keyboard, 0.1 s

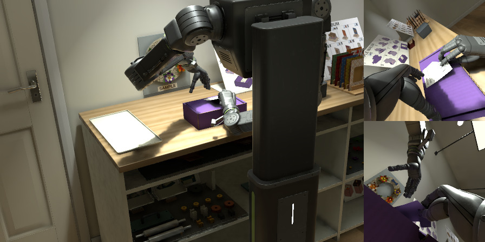R 124 652 1726, -14 31 94, -1 -95 31, 0, tips 13 36 105, 19 43 105, 3 46 105, -10 42 102, -23 42 92. L 37 616 1755, -8 99 -6, -78 -10 -62, 81, tips 12 10 103, 18 -88 105, 3 -88 105, -11 -89 102, -24 -87 86. Base. Camera 1597, -3 40 92, 100 7 0

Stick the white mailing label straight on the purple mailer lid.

R> f2 s1 k1 L> d4 f1 x1
